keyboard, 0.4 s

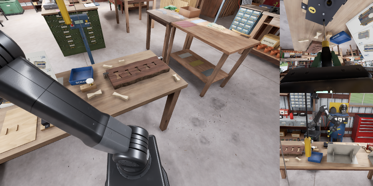R -507 424 423, 39 62 68, -87 0 50, 32. Base. Camera 663, 0 74 67, 100 0 0

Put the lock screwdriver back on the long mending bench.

> d7 r5 w3 x10
